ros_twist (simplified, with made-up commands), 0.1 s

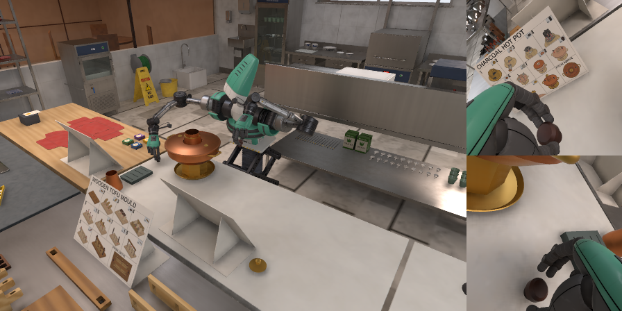R 548 -330 37, 0 -1 -100, 69 72 -1, 46, tips 15 16 125, 23 77 126, 6 77 126, -10 40 66, -21 39 59. L 482 273 302, 1 0 -100, -100 -10 -1, 24, tips 15 -26 124, 23 -64 125, 5 -66 125, -10 -43 56, -22 -42 50. Base. Camera 1580 1115 981, -68 -55 -48, -62 78 0

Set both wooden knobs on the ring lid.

right_twist: {linear: {x: -0.001, y: 0.002, z: -0.006}, angular: {x: 0.00, y: 0.00, z: 0.00}}
right_gripper: {position: 0.046}
right_thumb: {thumb_x: 0.000, thumb_y: 0.000, thumb_z: 0.000}
right_index: {index_x: 0.000, index_y: 0.000, index_z: 0.000}
right_middle: {middle_x: 0.000, middle_y: 0.000, middle_z: 0.000}
right_ring: {ring_x: 0.000, ring_y: 0.000, ring_z: 0.000}
right_little: {little_x: 0.000, little_y: 0.000, little_z: 0.000}
left_twist: {linear: {x: 0.000, y: 0.000, z: 0.000}, angular: {x: 0.00, y: 0.00, z: 0.00}}
left_gripper: {position: 0.009}
left_thumb: {thumb_x: -0.013, thumb_y: -0.002, thumb_z: -0.001}
left_index: {index_x: 0.000, index_y: 0.000, index_z: 0.000}
left_middle: {middle_x: 0.000, middle_y: 0.000, middle_z: 0.000}
left_ring: {ring_x: 0.000, ring_y: 0.000, ring_z: 0.000}
left_little: {little_x: 0.000, little_y: 0.000, little_z: 0.000}
cmd_vel: {linear: {x: 0.000, y: 0.000}, angular: {z: 0.00}}
